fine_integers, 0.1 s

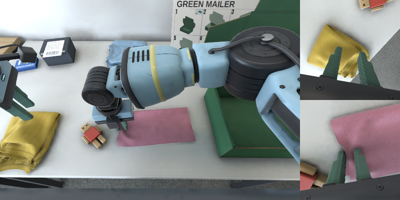R 422 98 794, 0 -7 -100, 9 -99 7, 16. L 397 312 942, 0 0 -100, -94 -35 0, 30. Base. Head 0 54. Camera 201 0 1258, 58 0 -81, 0 -100 0
42190,9821,79353,30652,1422,-49,1639,39730,31169,94172,-25817,17896,-66,2967,0,0,0,10,9499

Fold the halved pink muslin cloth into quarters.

42190,9531,79152,30565,1418,-55,1039,39749,31157,94171,-25816,17896,-62,2967,3,0,0,12,9497
